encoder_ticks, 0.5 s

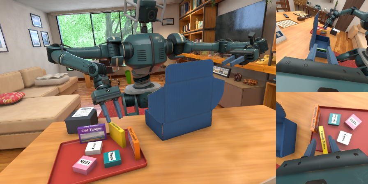R joints 105 74 -118 117 -108 48 30, 478 -307 109, 47 16 -86, 34 -94 1, 41. L joints 74 71 -73 90 -24 70 99, 469 247 266, 7 -95 -30, -100 -7 1, 32. Torso joints 373. Base. Camera 1052 -361 377, -92 26 -29, 29 95 -7
3240,2889,700,3380,816,2600,2389,41,2885,2861,1221,3070,1773,2845,3177,32,373,0,0,2048

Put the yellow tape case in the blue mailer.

3209,2875,694,3372,774,2577,2430,41,2885,2861,1221,3070,1773,2845,3177,32,373,0,0,2048
